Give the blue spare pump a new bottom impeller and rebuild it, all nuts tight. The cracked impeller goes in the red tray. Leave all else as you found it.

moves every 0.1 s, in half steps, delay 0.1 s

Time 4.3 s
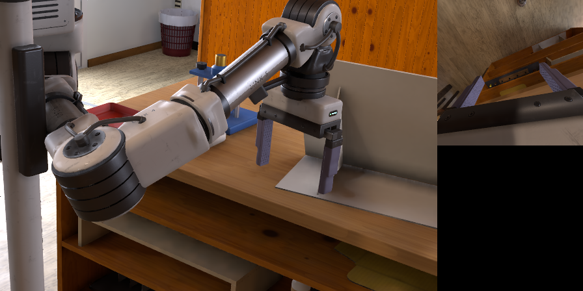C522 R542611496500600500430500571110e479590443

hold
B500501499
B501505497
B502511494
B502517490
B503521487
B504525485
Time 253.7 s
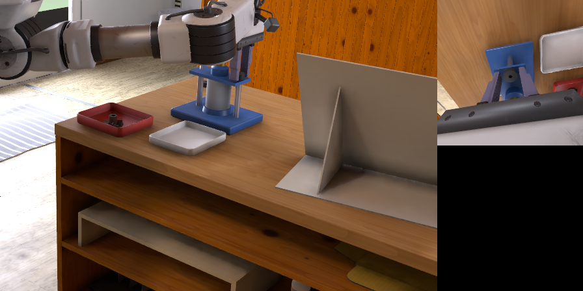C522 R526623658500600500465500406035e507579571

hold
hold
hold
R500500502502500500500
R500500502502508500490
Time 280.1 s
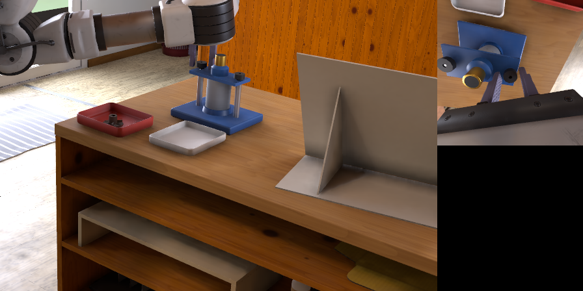C522 R503622674500600500400500499035e506574584

R500502500502382500500
R500500500502382500500e502512500
R500500500500382500500
R500498500500382498500e500508504
R500500500502382500500
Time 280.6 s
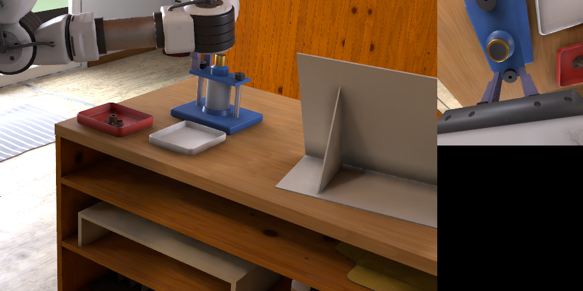C522 R503622675500600500447500415035e507577585

R500500500500390500477e500506500
R502500500500432500500
R500500500500476500500
hold
hold
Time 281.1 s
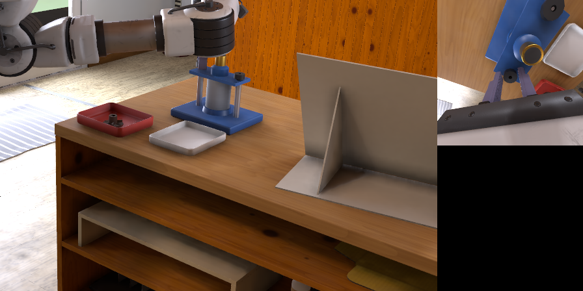C522 R503622674500600500509500400026e507578585

hold
R500500500500508500490
R500500500500550500490
R500500500500594500500e500492498
R500500500500614500500
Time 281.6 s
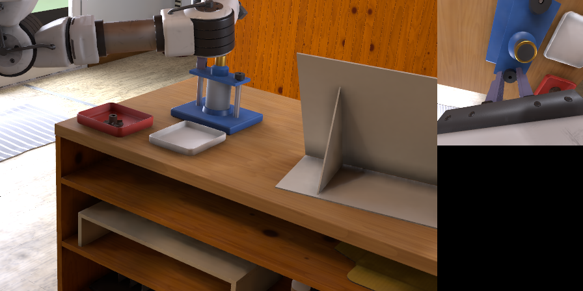C522 R503622674500600500483500401025e507578585

R500500500498616500500e498484498
R500500500498618500500
R500500502498618500500e498486500
R500500502498618500500
R500500502498618500500e496480500
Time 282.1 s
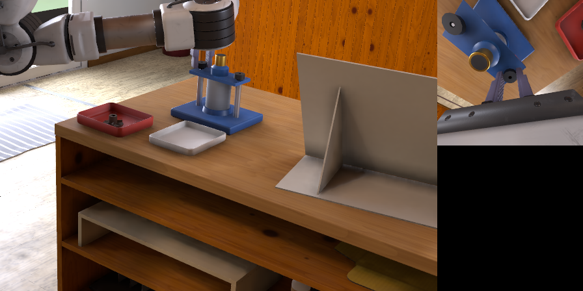C522 R503622674500600500402500482025e506574584

R500500502498618500500
R500500502498618500500e496480500
R500500502500618500500
R500500502500620500500e496480498
R502500502500620500500
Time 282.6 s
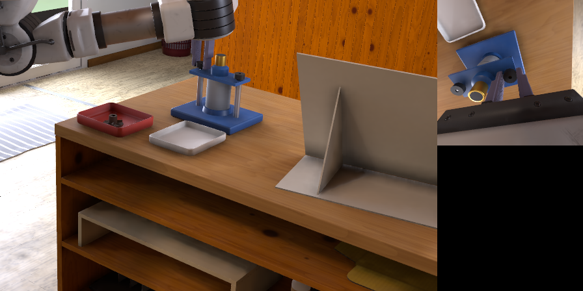C522 R503622674500600500441500580025e505569584

R502502502500618500500e496480500
R502502500498618500500
R500502500498618500500e494476500
R500502500498618500500
R500502500498618500500e492474502
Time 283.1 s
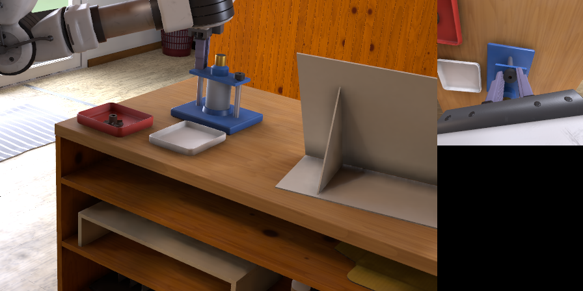C522 R503622675500600501546499589025e504564583

R500502500498618500500
R500502500498610502510e490472504
R500502500498570502500
R500502500498528500500
hold
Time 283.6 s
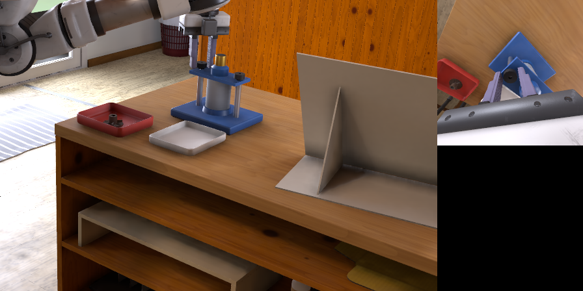C522 R503623675500600501595500532035e502558584

hold
hold
hold
R500500500500450500500
R500500500500400500500e508524498
R502500500502382500500
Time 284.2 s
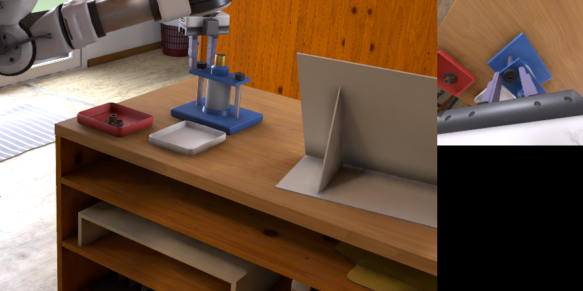C522 R503623675500600500577500564035e503561584

R500500500500382500500e508524498
R500500500500382500500
R500500500500382500500e506522500
R500500500500382500500
R500500500500382500500e504518500
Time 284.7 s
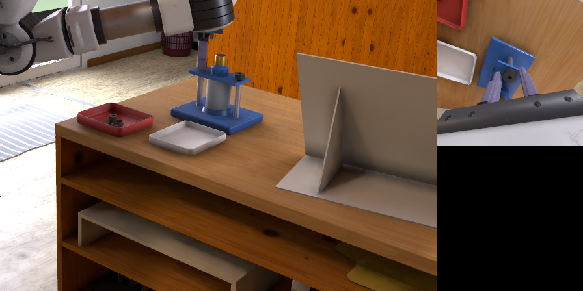C522 R503623674500600500477500597035e505568584

R500500500502382500500
R500500500500382500500e502514500
R500500500500382500500
R500498500500382500500e504518502
R500500500500382500500e502512502
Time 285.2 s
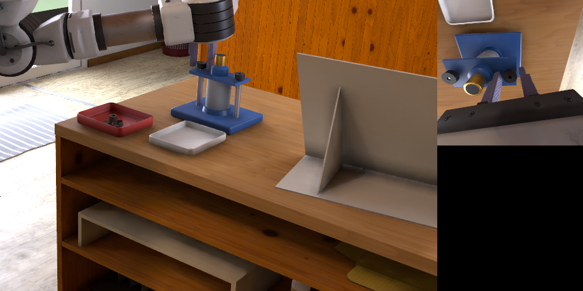C522 R503623674500600500405500532035e506572584

R500500500500382500500
R500500500500382500500e502516502
R500500502502382500500
R500500500502382500500e502512502
R500500500500382500500
